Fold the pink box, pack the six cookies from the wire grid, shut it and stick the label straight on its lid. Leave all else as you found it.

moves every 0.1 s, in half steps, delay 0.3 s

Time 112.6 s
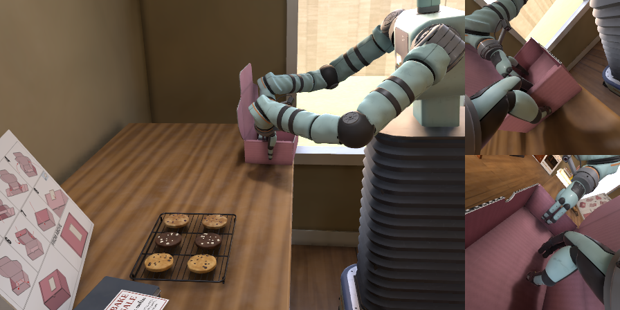C522 R526643627501600501467501405040t513513604i518566606m504566605e590602691 L527642593500600501487501401003t512466602i518451605m503449604e573597519

hold
L502498500t506469481m501512494
hold
hold
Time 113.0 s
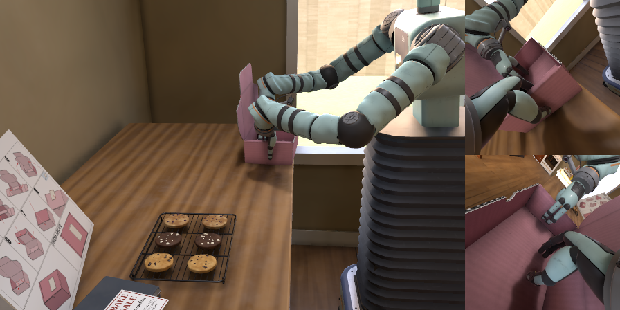C522 R526644627501600501467501405040t513513604i518566606m504566605e591603691 L526643593500600501487501401003t512466602i518451605m503449604e573597519

B501502500
B503510500
B505521499
Lt506469481i498521490 B508532499
B511542499
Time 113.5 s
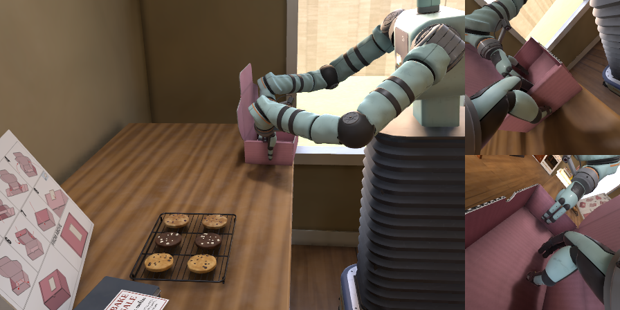C522 R526644627501600501467501405040t513513604i518566606m504566605e590603691 L526643592500600501487501401003t513466603i518451605m505449604e573597518

B513551499
B515556498
Lm499513493 B516560498
B516563498
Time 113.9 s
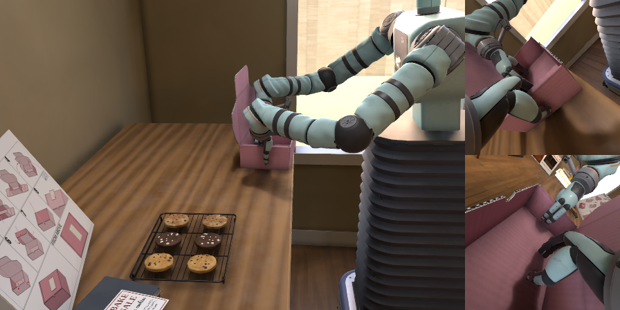C522 R522644618500600500467501406040t513513604i518566606m504566605e585602678 L522642583500600500487500401003t513466603i518451605m505449604e567597506

B516563498
B516560499
B515556499
B513550499
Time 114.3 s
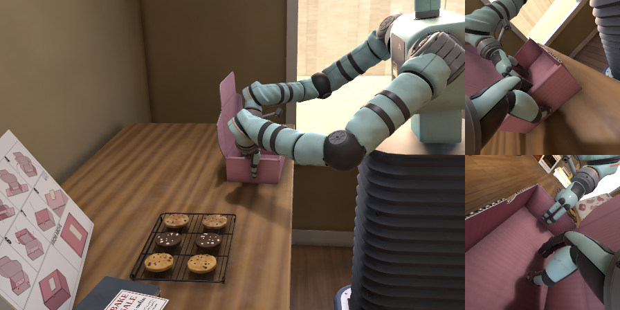C522 R510644590501600501467501406040t513513604i518566606m504566605e576603653 L511643556500600501487501401003t513466603i518451605m504450604e557597482

B511542499
B508533499
B506522499
B503511500
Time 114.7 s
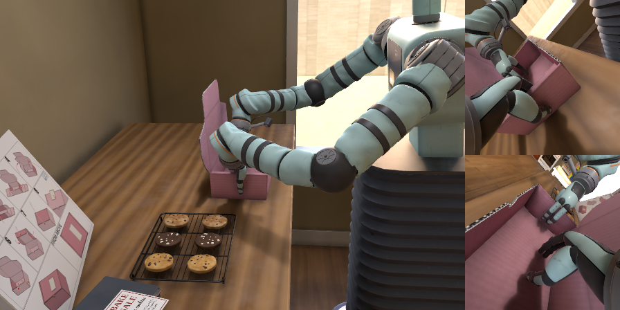C522 R500644566501600501466501406040t513513604i518566606m504566605e566603630 L501643532500600501486501401003t513466603i518451605m503450604e546597458

L503496506498500500500
hold
L504496501
hold
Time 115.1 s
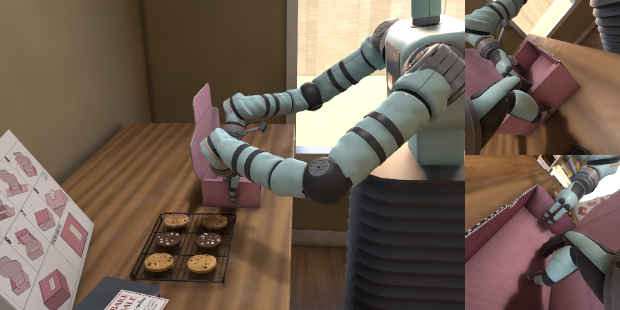C522 R497644557501600501466501406040t513513604i518566606m504566605e563603621 L497643523500600501486501401003t514466603i518451605m503450604e542597449

hold
hold
hold
hold
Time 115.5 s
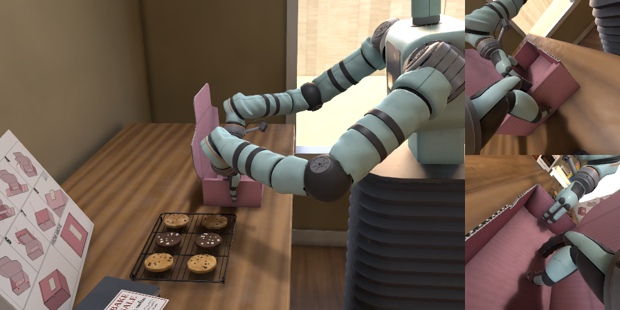C522 R497644558501600501466501406040t513513604i518566606m504566605e562603620 L497643523500600500486500401003t514466603i518451605m503450604e542597448

R541498504500520500500 Lt503479489i499514494m501508496
R573502504500538502500 Lt501495498i500503499m500502499
R555512502498528502500 Lt500501500i500499500m500499500
R522522501 L504490499t500501500i500499500m499499500
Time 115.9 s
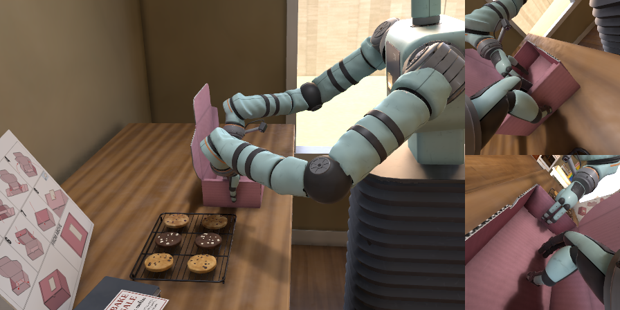C522 R497644557501600501466501406040t513513604i518566606m504566605e562603620 L497643523500600501486501401003t514466603i518451605m503450604e542597448

R504516501 L500468500t500501500i500498500m500498500
R500508500 L500442500t500502500i500498500m500498500
L500428500t500508500i500494499m500493500
L500426498t499516501i499489500m500487501
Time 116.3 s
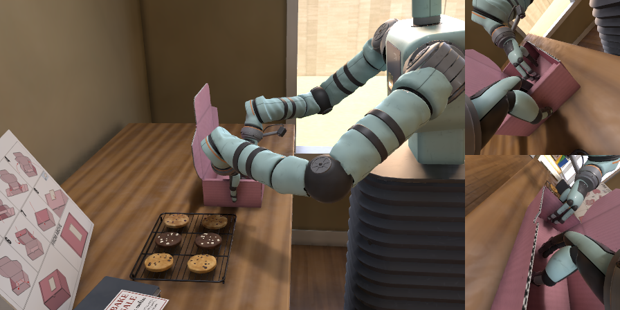C522 R507646558500600500449500414040t513513604i518565605m504566605e572608627 L497642523500600500486500401008t514469603i518449606m503448604e542597448

Ri500501500 L497448480494500501500t499516501i499488500m500487501
L493476463488500502500m500493501
Rt500501501 L494498471i500496500
R502506502m500501501 L496512488
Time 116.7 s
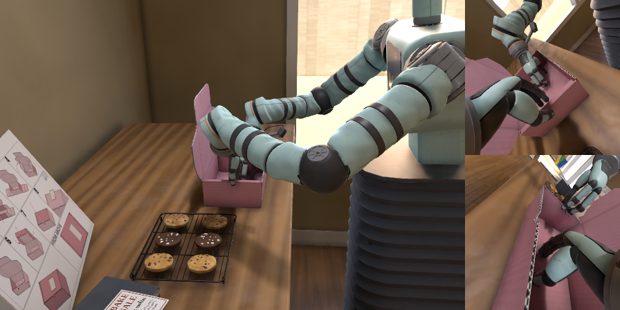C522 R507646558500600499449499414040t513512604i518565605m504565605e572608626 L497628523500600500486500401021t514476603i518443605m503441604e539590446

Ri500502501 L499518496
Rt499501501 L502518500498502500500
Rt499501500 L502514500
hold
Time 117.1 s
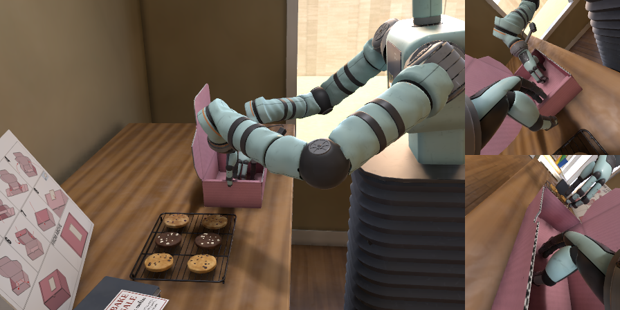C522 R507646558500600500449500414040t513513605i518565605m504565605e572608626 L496627517499600495486495401040t513487604i518435605m503434605e539587443

Ri500501500m500501500 Lm501499500
Lm501498500
Li500498501
hold
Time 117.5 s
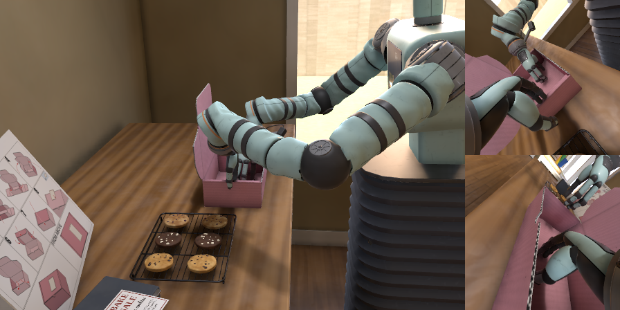C522 R507646558500600500449500414040t513514605i518566606m503566605e571608626 L496628517499600496485496401039t513487604i517436605m503436605e539588444

Ri500501500 L501508496500498500500i501497501
L504480485512496498500
L506452473524494499500i501497501
Rm500500501 L495446452532494500500i500500499
Rt499500500 L477460435534492499500i500501499m500501500
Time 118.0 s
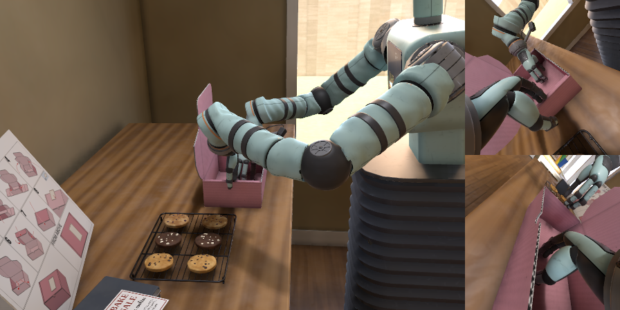C522 R507646558500600500449500414040t513514605i518566606m503566605e571608626 L496628517499600496486496401039t513487604i517436605m504434605e539588443

Ri500502500 L456476433534492497500
Rm500501500 L441488441534492497500i500501500
Rt500500499 L428498460536492497500
L420504479536492499500
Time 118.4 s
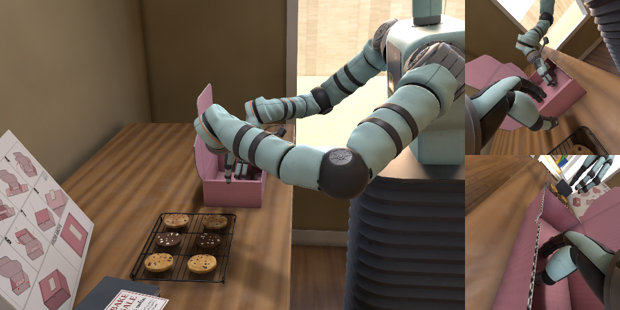C522 R507646558500600500449500414040t513513605i518565605m503566605e572608627 L495620510500599516490516402041t513487604i518433605m504434605e546589433

L417506499534492499500
L423508515530492500500
L454506515518494500500
Rt500501501
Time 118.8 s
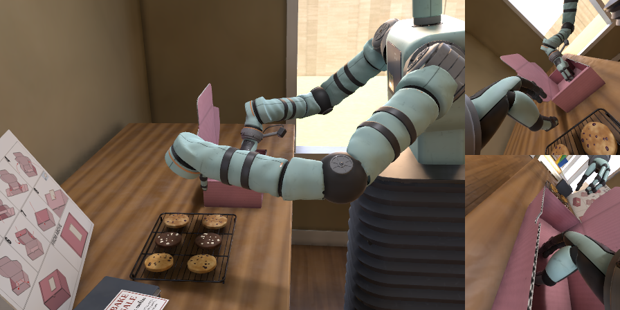C522 R507646558500600500449500414040t513513604i518566605m503565605e572608627 L479618499501589545497545411040t513487604i518435605m504435605e544592439

L500496502
Rm500501501
Ri500501500m500501501
L500498502
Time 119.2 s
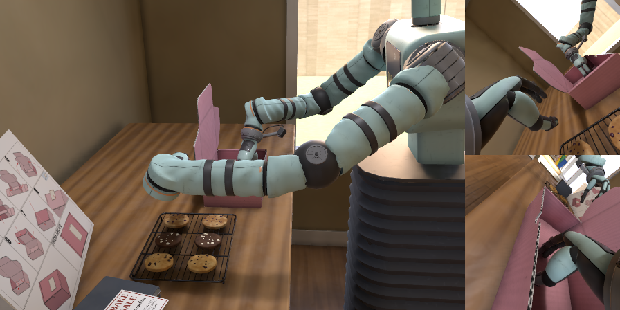C522 R507646558500600499450499414040t513513604i518566605m503565605e572608627 L468619501500582558501558418040t513487604i518435605m504435605e537590450

L504502516502502500500e497510521
L512508543506508501500e495520539
L525510549508510501500e506526527
Rm500502501 L545504532
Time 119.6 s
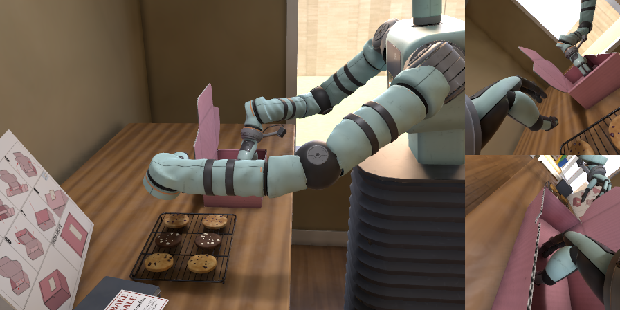C522 R507646558500600500449500414040t513513605i518566605m503566605e572608627 L468619501499582557501557418040t513487604i518435605m504435605e537590450

Ri500500501 L558502514502502500500
Rt499500500 L565500503502500500500
R502508502 L566498507502496500500
L563496518502492500500
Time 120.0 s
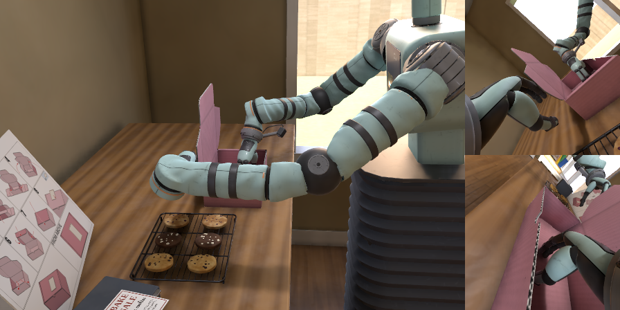C522 R507646558500600500450500414040t513513605i518566605m504565605e571608626 L473621510502580561497561421040t513487604i518435605m504435605e540597453

L556498529502490500500i500497501
L544498540500490500500
Ri500500499 L529498550500490500500i501497501
L514500557502490498500i501497500
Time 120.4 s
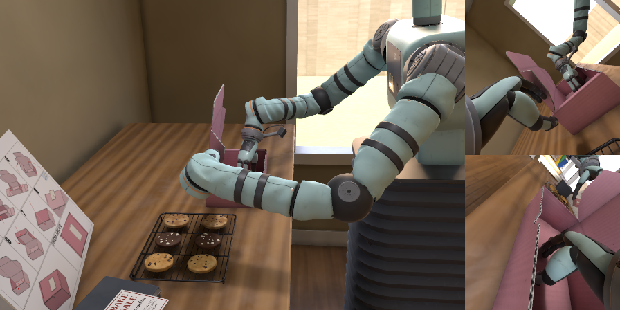C522 R507646557500600500450500414040t512513605i518566606m504565605e572608627 L485621511500579561499561421039t513487604i517436605m504435605e553606444

L498500559502490498500i501499500
L483498555500490500500i500501500m500498501
L472498548500490502500m499497501
L463498539500490502500
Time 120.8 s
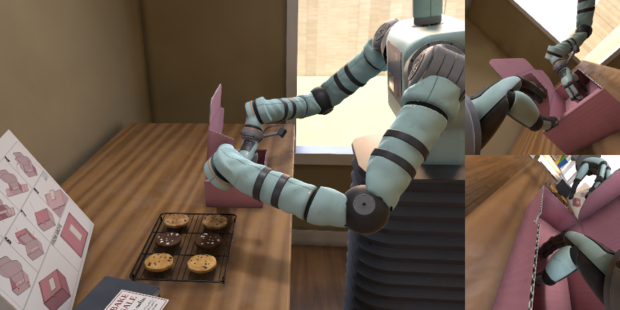C522 R507646557500600500450500414040t512513605i518566605m504566605e572608627 L494621521495579561507561421040t513487604i518433606m504436605e558611444

L485494520492490499500m499497500
L528488496477494495500
R503486504m499502501 L560482482467496492500
R505448505 L576480479460496491500m500498500
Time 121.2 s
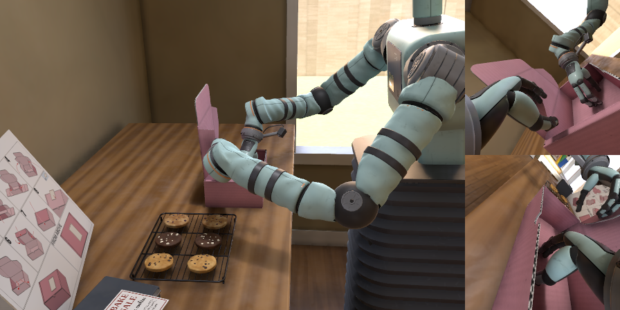C522 R507646557500600500449500414040t513513605i518566605m504566605e571608626 L489621530491579561512562422040t513487604i518434606m503435605e555612451

R505414505m500499500 L573486500458496490500
R506404503500498500500 L557498531454496488500m501501500e455456508
R507412519496496501500t501500500e487466524 L532512558452496488500
R506426544490496503500 L513524579452496490500
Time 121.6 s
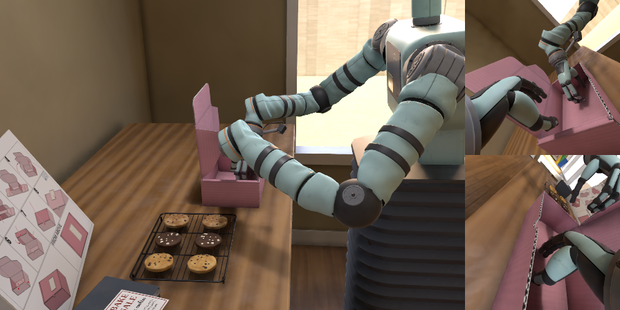C522 R507644558500600500449500414041t512513605i518566605m503567606e570606628 L496619529491589545518546413041t513487604i518434606m503433605e554606440

R507450568485494506500 L503544568465496493500m500501500
R510474587481492507500 L498568533483498496500
R511490595479490507500 L501584504494500499500
R511494593477490509500e566512539 L501588496
